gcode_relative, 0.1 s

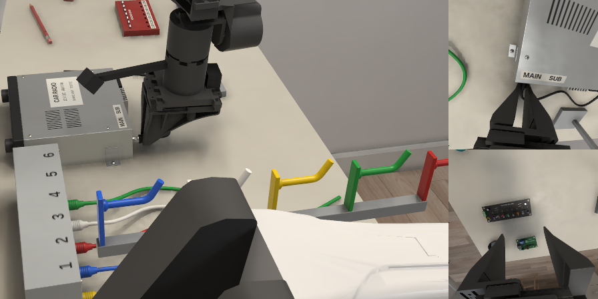R 398 -297 917, -4 1 -100, 0 100 1, 75. L 327 379 824, -5 13 -99, 0 99 13, 12. Camera 161 -499 1415, 25 79 -56, 96 -27 6

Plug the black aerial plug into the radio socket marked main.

T2 G91 G1 X-4.2 Y-0.1 Z-0.1 A2.0 B0.1 C0.2 S1.6
